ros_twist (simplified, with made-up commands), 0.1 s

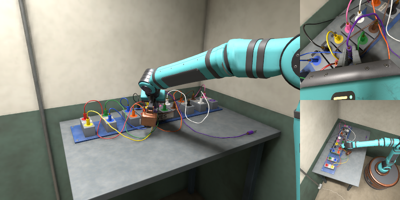R 827 14 96, 54 -42 -73, -61 -79 0, 14. Base. Camera 8 513 452, 82 -47 -32, -50 -87 0

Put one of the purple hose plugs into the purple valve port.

twist: {linear: {x: 0.000, y: 0.000, z: -0.051}, angular: {x: 0.02, y: 0.02, z: 0.00}}
gripper: {position: 0.000}
cmd_vel: {linear: {x: 0.000, y: 0.000}, angular: {z: 0.00}}
